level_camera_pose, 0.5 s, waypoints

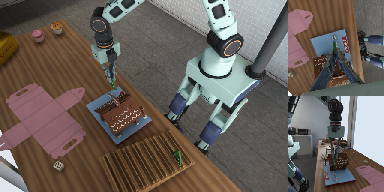R -144 693 654, 1 100 0, 78 0 63, 6. Base. Camera 1690, 0 78 62, 100 0 0
R464673413501600500578500563006 B500500500

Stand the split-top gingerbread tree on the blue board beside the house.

R462693415500600500578500563004 B499500500
